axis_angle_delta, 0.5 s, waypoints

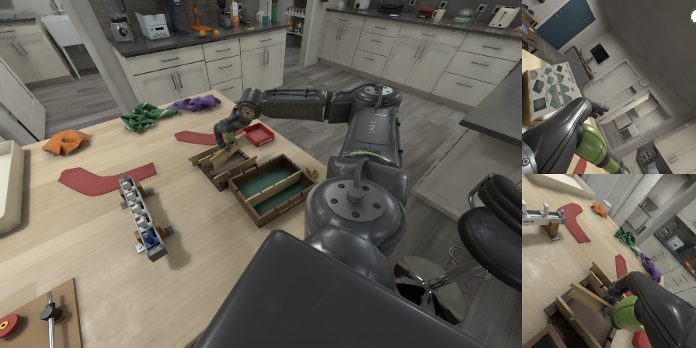R 470 -472 135, 2 -1 -100, 100 -4 2, 2, tips 15 40 124, 24 57 125, 7 57 125, -9 41 57, -21 40 52. L 506 139 530, 73 -67 8, -68 -74 2, 96, tips 15 12 123, 21 -106 124, 4 -106 125, -13 -107 122, -28 -104 102. Base. Head -57 46. Camera 67 -69 585, 37 -58 -72, -84 -54 0

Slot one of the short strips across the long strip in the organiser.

right position: -10.0 2.9 -0.1; rotation: -0.07 -0.05 1.00 36.8; gripper: 0.0; thumb: 0.1 0.8 -0.3; index: -0.1 -0.5 -0.1; middle: 0.0 -0.4 -0.2; ring: -0.1 0.2 -0.1; little: 0.0 0.1 -0.1
left position: 0.0 0.0 0.0
base: 0.0 0.0 0.0
